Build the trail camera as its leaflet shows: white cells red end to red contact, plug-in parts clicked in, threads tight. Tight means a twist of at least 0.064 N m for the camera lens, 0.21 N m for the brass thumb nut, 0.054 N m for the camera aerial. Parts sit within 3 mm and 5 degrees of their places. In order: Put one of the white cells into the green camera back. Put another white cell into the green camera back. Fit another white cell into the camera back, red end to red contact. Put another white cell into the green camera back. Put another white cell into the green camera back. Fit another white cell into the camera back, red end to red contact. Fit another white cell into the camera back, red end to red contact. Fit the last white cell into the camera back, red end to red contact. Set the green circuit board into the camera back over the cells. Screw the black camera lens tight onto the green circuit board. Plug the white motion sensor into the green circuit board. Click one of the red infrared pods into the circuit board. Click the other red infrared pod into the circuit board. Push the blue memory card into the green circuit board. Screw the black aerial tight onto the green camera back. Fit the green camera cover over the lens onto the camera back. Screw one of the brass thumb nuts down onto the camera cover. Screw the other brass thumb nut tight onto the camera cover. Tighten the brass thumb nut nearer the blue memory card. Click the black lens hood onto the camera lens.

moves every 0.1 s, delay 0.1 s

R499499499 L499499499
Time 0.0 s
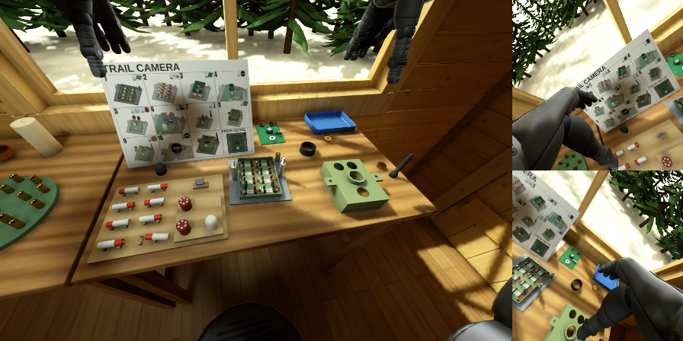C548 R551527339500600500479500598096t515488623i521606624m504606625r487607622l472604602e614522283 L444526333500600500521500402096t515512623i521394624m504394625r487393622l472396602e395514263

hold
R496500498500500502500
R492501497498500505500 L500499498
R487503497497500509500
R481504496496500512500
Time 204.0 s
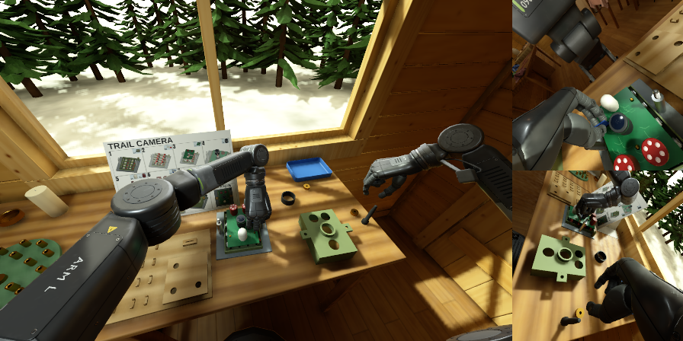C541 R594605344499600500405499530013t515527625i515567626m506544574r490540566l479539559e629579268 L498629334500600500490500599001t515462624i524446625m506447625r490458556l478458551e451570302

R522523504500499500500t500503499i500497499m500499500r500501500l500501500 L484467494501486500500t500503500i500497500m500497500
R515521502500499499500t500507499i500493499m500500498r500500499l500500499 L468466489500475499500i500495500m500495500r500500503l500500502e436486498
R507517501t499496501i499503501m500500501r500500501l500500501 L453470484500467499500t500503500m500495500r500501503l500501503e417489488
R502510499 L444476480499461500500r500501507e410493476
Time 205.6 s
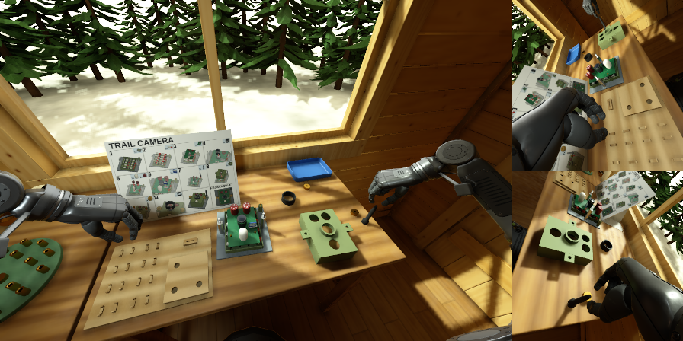C541 R603617347499600500404499528010t515528624i515564625m506543574r490540566l478539560e628583269 L422603309500600500413500451013t515467625i524439626m507439626r490459566l478461559e363558232

L472496492500486500500
L485498496500493501500
hold
hold
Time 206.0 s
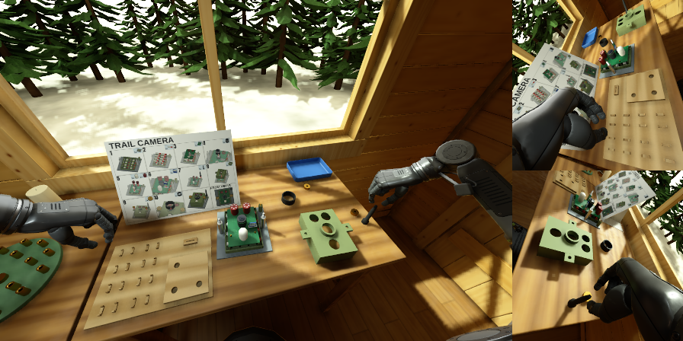C541 R603617347500600500404499528010t515528624i515564625m506543574r490540566l478539560e628583269 L410601305499600500427500432013t515467625i524439626m507439626r490459566l478461559e363558219

L500500500
hold
hold
L500500501
hold
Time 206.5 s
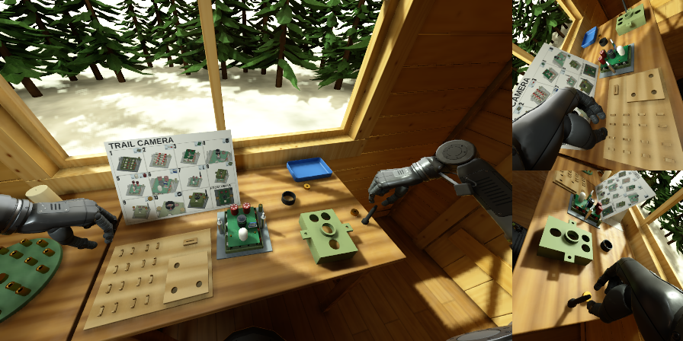C541 R603617347500600500404500528010t515528624i515564625m506543574r490540566l478539560e628583269 L410601305499600500426499432013t515467625i524439626m507439626r490459566l478461559e363558219

L499500501
hold
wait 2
R499505500
R499511500
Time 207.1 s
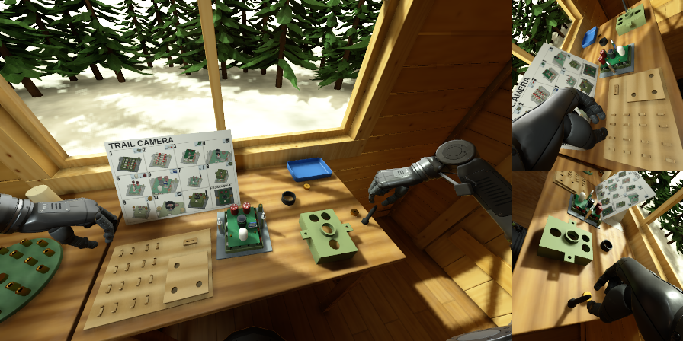C541 R603617347500600500404500528010t515528624i515564625m506543574r490540566l478539560e628583268 L410601305499600500426499432013t515467625i524439626m507439626r490459566l478461559e363558219

R499515500
R499516500
R499515500
R499513499
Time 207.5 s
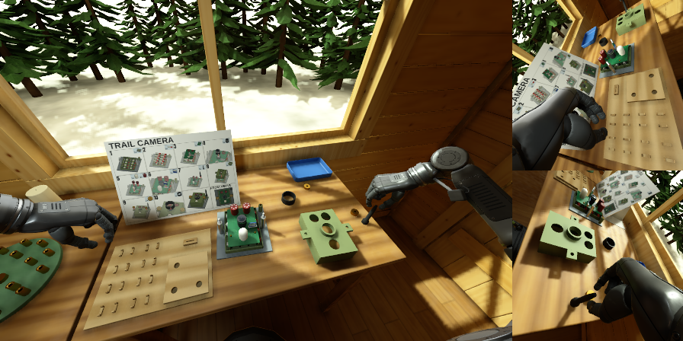C541 R603623347500600500404500528010t515528624i515564625m506543574r490540566l478539560e627586268 L410601305499600500426499432013t515467625i524439626m507439626r490459566l478461559e363558219

R499507500
R499502500
hold
hold
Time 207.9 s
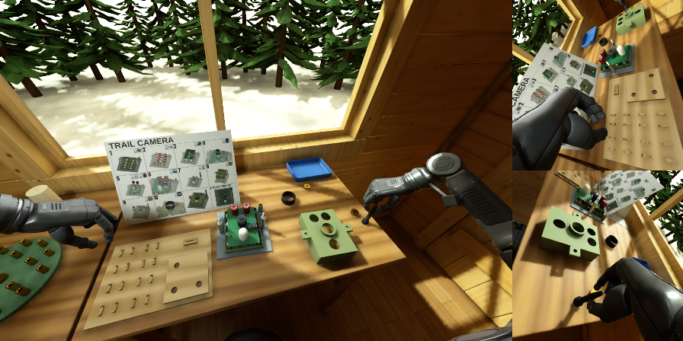C541 R603626346500600500404500528010t515528624i515564625m506543574r490540566l478539560e627588267 L410601305499600500426499432013t515467625i524439626m507439626r490459566l478461559e363558219

hold
hold
R500499501
hold
R500499501
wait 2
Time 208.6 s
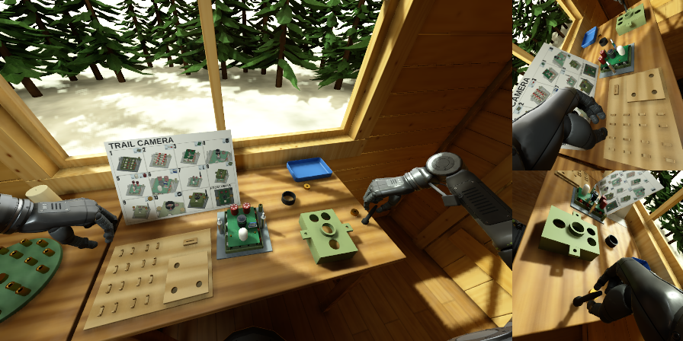C541 R603626347500600500404500528010t515528624i515564625m506543574r490540566l478539560e627588268 L410601305499600500426499432013t515467625i524439626m507439626r490459566l478461559e363558219

R500499500500499500500t500504500i500498500
Rt500506500i500496500
Ri500496500
R499500500t500505500i501496500
R499500500500501500500t500505500i501496500
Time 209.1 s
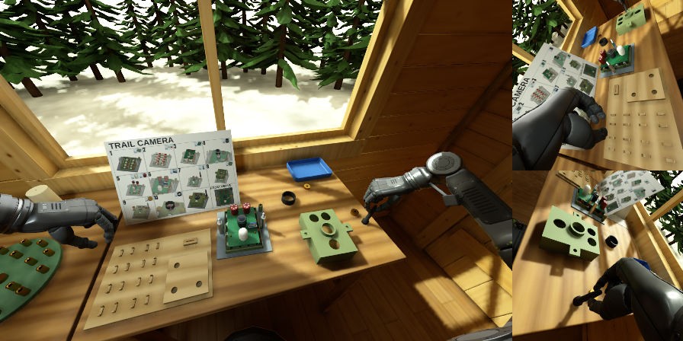C541 R603626347500600500404499527004t515533624i515561625m506543574r490540566l478539560e627588268 L410601305499600500426499432013t515467625i524439626m507439626r490459566l478461559e363558219

Rt500505500i501496500
Rt500503499i500497499
Rt501507497i501493497m500500498r500500498l501500498
Rt501511496i501489496m500500497r500500497 L500500501
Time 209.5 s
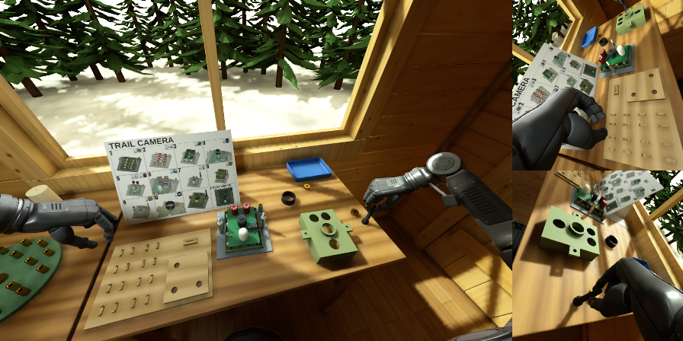C541 R603626347499600500404499528001t515536625i516559626m506543574r490540566l478539560e627588268 L410601305499600500426499432013t515467625i524439626m507439626r490459566l478461559e363558219

Rt501512496m500500497r500500497l501500497
Ri502489496m500500497r500500497
Rm500500497r500500497l501500498
R500498500t501506498i501495498m500500497r500500497l500500498
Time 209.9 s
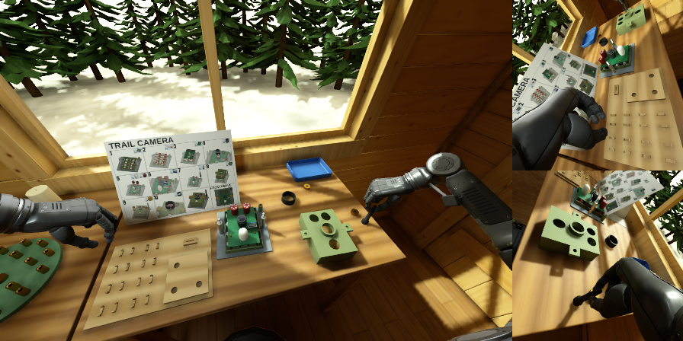C541 R603626347499600500404499528000t515536624i516558625m506544570r490540562l479539556e627588268 L410601305499600500426499432013t515467625i524439626m507439626r490459566l478461559e363558219

R500492500t500505498i500496499m500500497r500500497l500500498
R498485501500499500500m500500497r500501498l500501498
R491475502500492500500t500505499
R482469502500484500500
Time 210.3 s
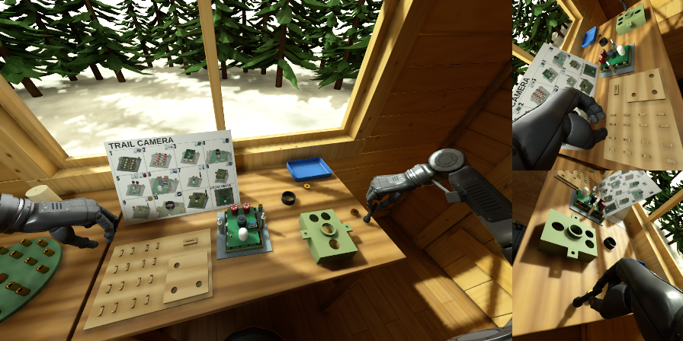C541 R603623347499600500404499528000t515536624i516559625m506544567r490540559l479540554e627587268 L410601305499600500426499432013t515467625i524439626m507439626r490459566l478461559e362558219

R469471503500476500500 L499500500
R459478504499472500500
R452483506500468500500e475505543
R447487507500464500500r500501500e473496546
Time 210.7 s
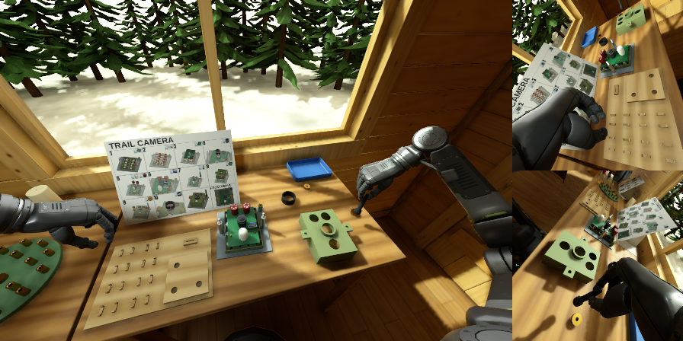C541 R589612348500600500400500490000t515536624i516559625m507544566r490541559l479541553e623585280 L410602305499600500426499432013t515467625i524439626m507439626r490459566l478461559e363558219

R445491507500462500500t501506498e471489545
R445493506500460500500t501507498i501493498e468485545
R447494505500461500500t501508497i501492497m500501499r500501499l500501499e466482542
R448495505500461500500t501509497i502491497m500501498r499501498l500501498e464475540
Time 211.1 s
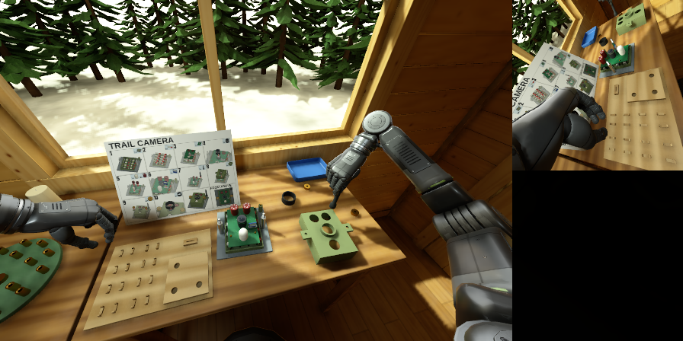C541 R566608351500600500421500438000t515536624i516559625m507544566r490542559l479541553e611582299 L410602305499600500426499432013t515467625i524439626m507439626r490459566l478461559e363558219

R448495505500461501500t501510497i502490497m500501498e462467537
R449495505500461501500t501511496i502489496m500500498r500501498e458460535
R449495505500461500500e450456533
R448495505500461500500t501511496e442458528
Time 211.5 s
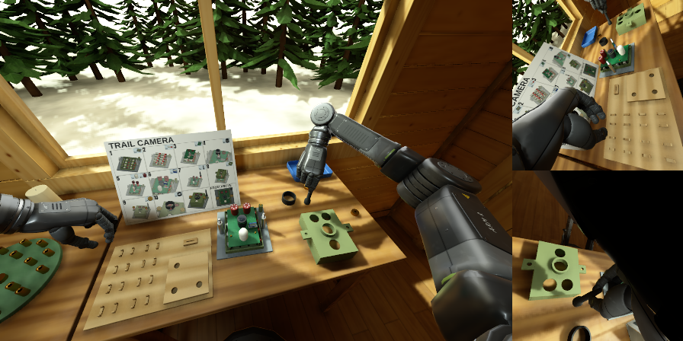C541 R544606353500600499469499405000t515537624i516558625m507545563r490543556l478542551e594568316 L410602305499600500426499432013t515467625i524439626m507439626r490459566l478461559e363558219

R446495505500460500500t501510497i501491497e434460522
R444497505501461500500t501506499i500495499e428464515
R445500505501464501500t501505499i500496499m500500501r500499501l500500501e426472508
R449506505500467501500m500500502r500499502e428485501
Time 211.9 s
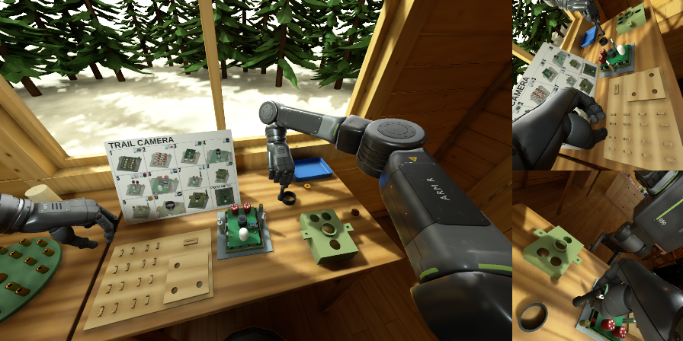C541 R520605356500600500525500403000t515536624i516559625m507545563r490543556l478542551e567552326 L410602305499600500426499432013t515467625i524439626m507439626r490459566l478461559e363558219

R462513503500475500500l501499502e443498498
R480519501501485500500i501494498m500500502e469506498
R494517500501492501500i501495498
R500508500 L503498500500500500500
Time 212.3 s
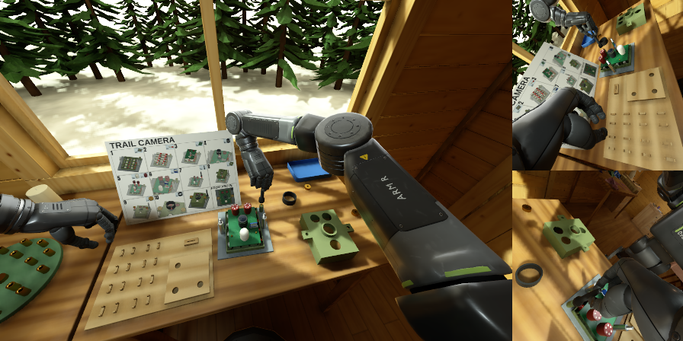C541 R507612358500600500554500416000t515536624i516559625m507545565r490542558l479541553e544549326 L410602305499600500426500432013t515467625i524439626m507439626r490459566l478461559e364558219

R501502499r500500501
hold
hold
hold
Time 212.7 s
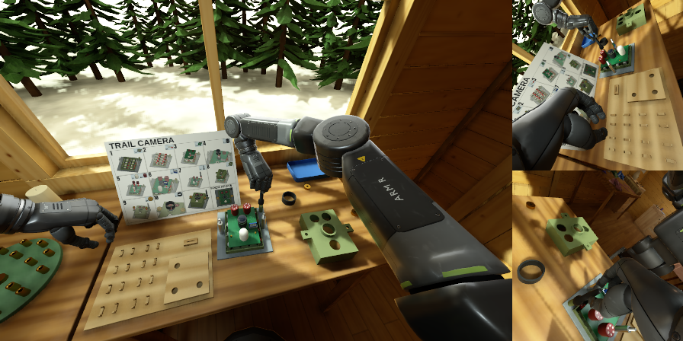C541 R506613358500600500556500417000t515536624i516559625m507545566r490542559l479541553e543550326 L410602305499600500426500432013t515467625i524439626m507439626r490459566l478461559e363558219

R502499499
R503499499
R503499498
hold
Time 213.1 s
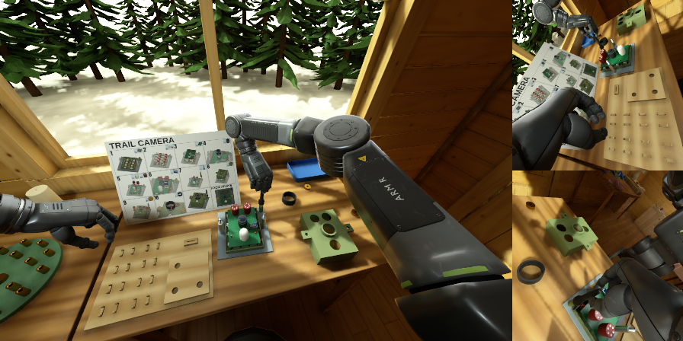C541 R507613358500600500555500417000t515536624i516559625m507545566r490542559l479541553e544550326 L410602305500600500426500432013t515467625i524439626m507439626r490459566l478461559e363558219

hold
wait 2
R500500499
R500501499
R500502499
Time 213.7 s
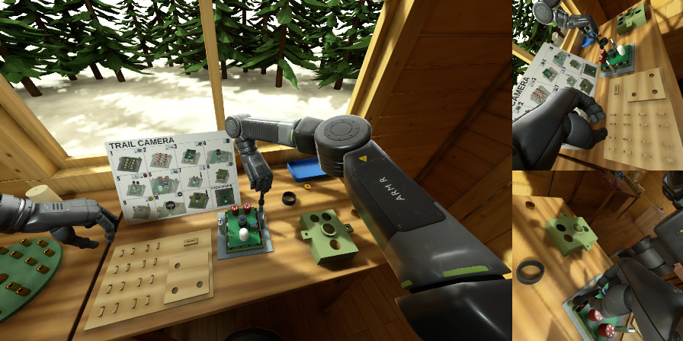C541 R506613357500600500555500417000t515536624i516559625m507545566r490542559l479541553e544550326 L410602305500600500426500432013t515467625i524439626m507439626r490459566l478461559e363558219

R501503499
R501503499
R501502500
R500502500
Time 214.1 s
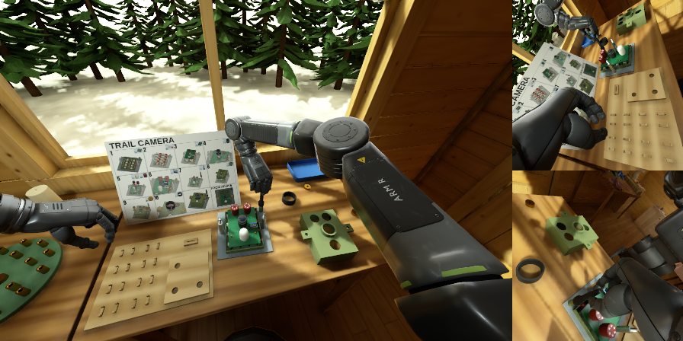C541 R506615357500600500555500417000t515536624i516559625m507545566r490542559l479541553e544551326 L410602305500600500426500432013t515467625i524439626m507439626r490459566l478461559e363558219

R499502500
R500503500
R501503499
R501502499500500500500i501494499
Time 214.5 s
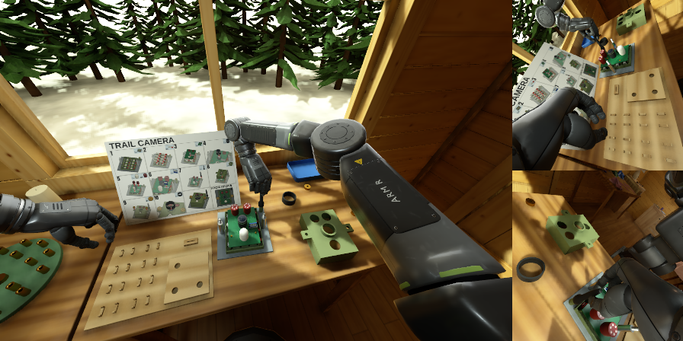C541 R506616358500600500555500417000t516537624i516559625m507545566r490542559l479541553e543552326 L410602305500600500426500432013t515467625i524439626m507439626r490459566l478461559e363558219

R501499499t500506498i501493498r500500499
Rm500500499l500500499
hold
Rt500507498r499500499l500501499
hold
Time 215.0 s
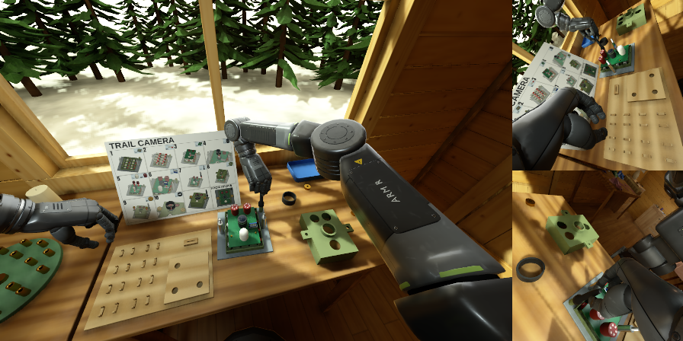C541 R506616358500600500555500417000t516536624i516558625m507545565r490542558l478541552e542552326 L410602305500600500426500432013t515467625i524439626m507439626r490459566l478461559e363558219

R501499500
R501499500500507500500t500506498i501494498m500500499r500501499
R500500500500521500500t500505499i500495499
R500500500500536500500m500500501r500500501l500499501
R501500500500547500500e525505502
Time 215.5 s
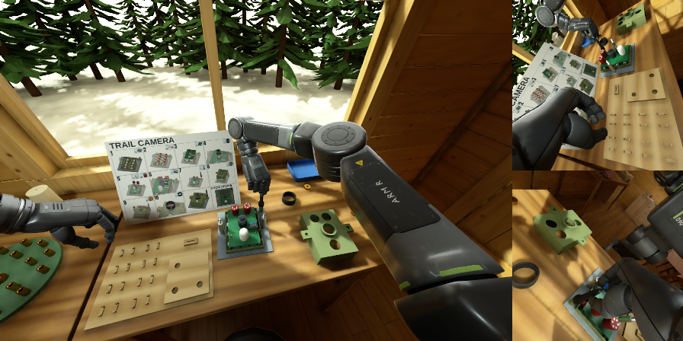C541 R506616358500600500538500407000t515537624i516559625m507545564r490543557l478541552e543554326 L410602305500600500426500432013t515467625i524439626m507439626r490459566l478461559e363558219

R502500501501554501500t500506498i501494498
R502499501501556501500t501507498i501493498l501500500e549497501
R502499500500557501500t502508497i501492497m500500499r500500499l501501499
R502499500500557501500t503508497i502491497m500500498r500501498l500501498e557492493
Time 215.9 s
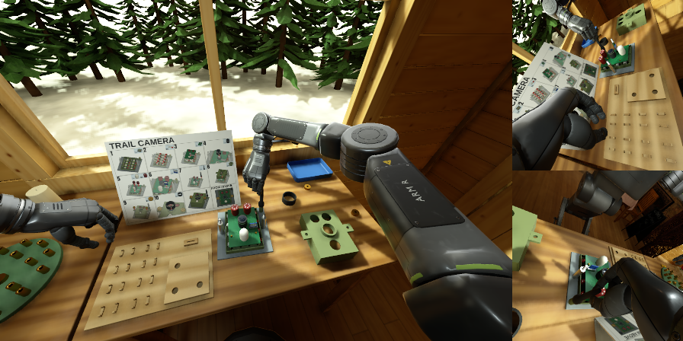C541 R506616359501600501461501408000t514538624i516558625m507545566r490542558l478541553e558555327 L410602305500600500426500432013t515467625i524439626m507439626r490459566l478461559e363558219

R503499500500557501500t503510497i502490497
R503499499500557500500t503511497m500500498e553484484
R503499499500555501500r500500499
R502499498501552501500t504511496e533474482
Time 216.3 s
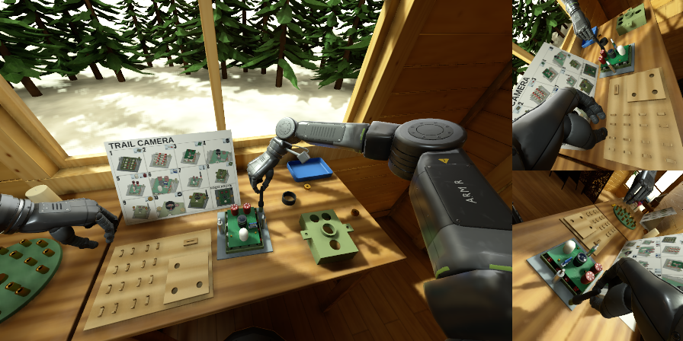C541 R506616359501600500406501467000t513538624i517557625m507545563r490543557l478542551e581550322 L410602305500600500426500432013t515467625i524439626m507439626r490459566l478461559e363558219

R502499498501546501500
R501499497500533501500e505468490
R500499497500523500500
R500499497500519500500t507511497
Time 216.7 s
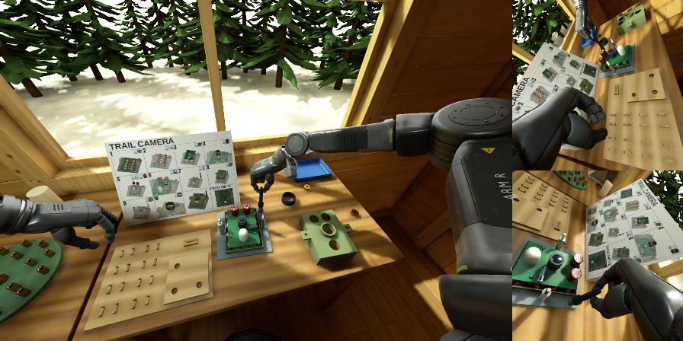C541 R506616360500600500403500526000t512538624i517556625m507545563r490543556l478542551e589539316 L410602305499600500426499432013t515467625i524439626m507439626r490459566l478461559e363558219

R500499497501517500500
R500499496501517499500
R501499496500517499500e477469495
R500500497500517499500e487484497
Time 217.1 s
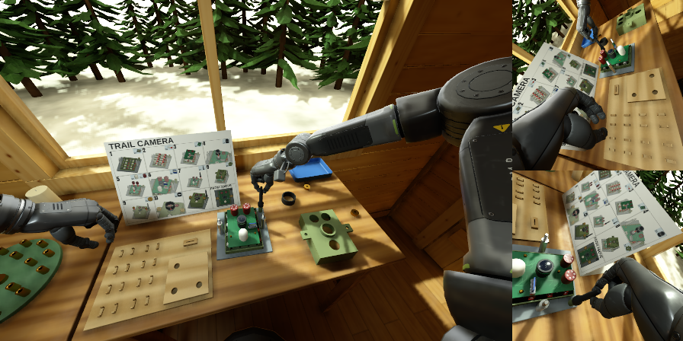C541 R506616359500600500414500550000t513537624i517556625m507545563r490543556l478542551e583526314 L410602305499600500426499432013t515467625i524439626m507439626r490459566l478461559e363558219

R500500497500516500500e494492498
R500499496500516500500e496496499
R500500496500516499500t509511496i501492497e502503501
R499500497501516499500e507513504
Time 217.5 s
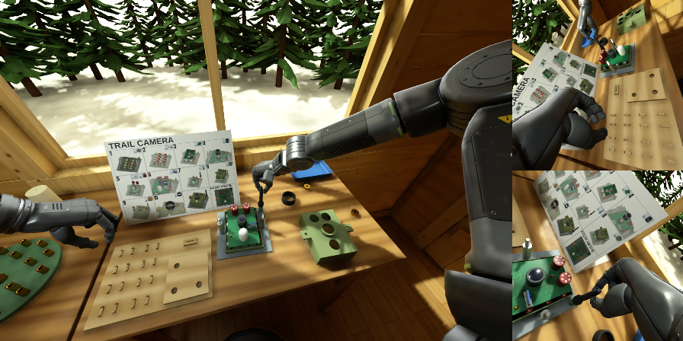C541 R507616359500600499429500570000t513538624i517557625m507545563r490543556l478542551e580521313 L410602305499600500426499432013t515467625i524439626m507439626r490459566l478461559e363558219

R499499497501517500500e508517505
R499499497501520500500e507519506
R498499497500532500500e501524510
R498499497500544500500e488524514
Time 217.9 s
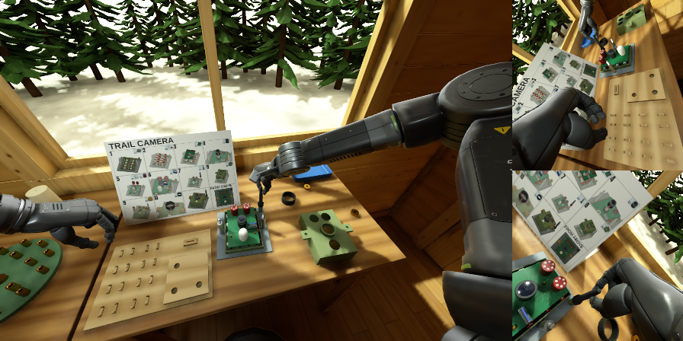C541 R507616359500600500452500588000t514537624i516556625m507545563r490543556l478542551e584527315 L410602305499600500426499432013t515467625i524439626m507439626r490459566l478461559e363558219

R498499497501552499500
R497499497501555499500
R496499498501556499500e448502513
R496499498500557499500e448506511
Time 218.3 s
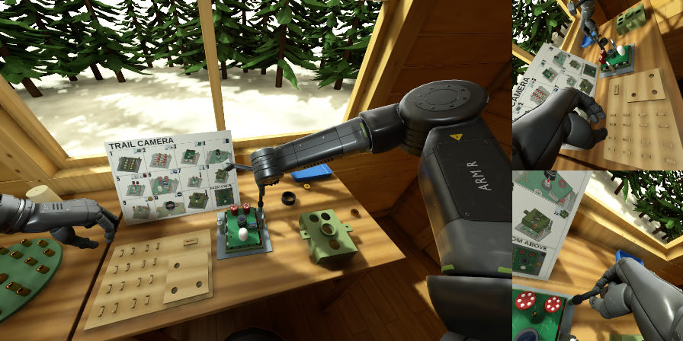C541 R508616358499600500527501596000t514537624i516556625m507545563r490543556l478542551e574534321 L410602305499600500426499432013t515467625i524439626m507439626r490459566l478461559e363558219

R496499499500556499500e451509508
R496499500500556499500e455513506
R497499501500556499500e460515504
R497499501500556500500e465517503
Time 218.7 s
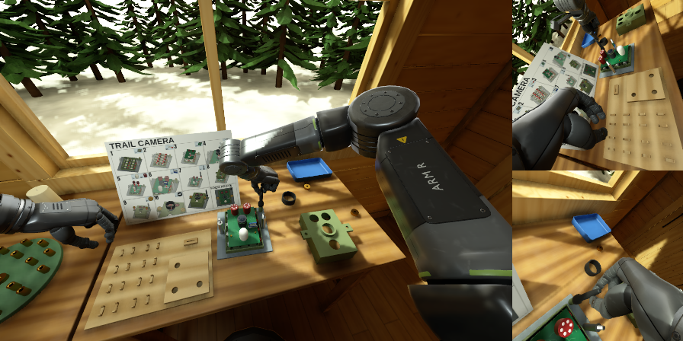C541 R507616357500600499589500545000t514538623i516557625m507545563r490543556l478542551e555537325 L410602305499600500426500432013t515467625i524439626m507439626r490459566l478461559e363558220

R498499502501554500500
R499499503501551499500e476514500
R500499503500537499500e480504498
R501499503500517500500
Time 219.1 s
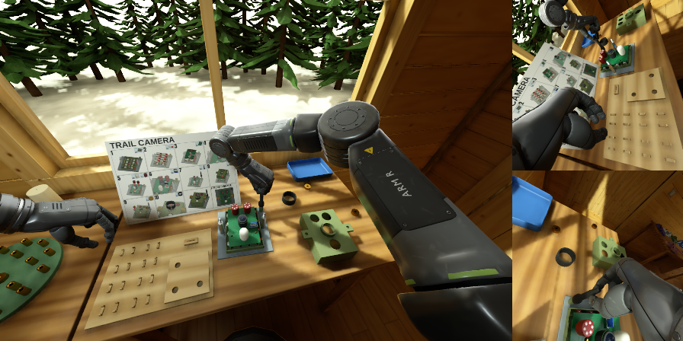C541 R506616357500600500596500472000t516538623i516558625m507545563r490543556l478542551e544544325 L410602305500600500426500432013t515467625i524439626m507439626r490459566l478461559e363558219

hold
Rt504509497
R501500500500500500500
hold
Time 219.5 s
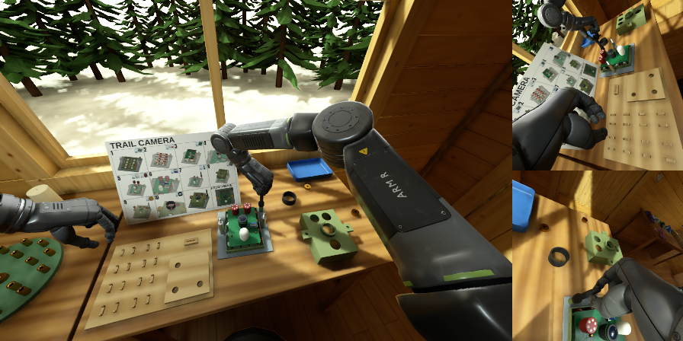C541 R506616357500600500593500463000t517539623i516558625m507545563r490543556l478542551e542544325 L410602305500600500426500432013t515467625i524439626m507439626r490459566l478461559e363558220

hold
R502499501i501489496
hold
R501499500500500500500
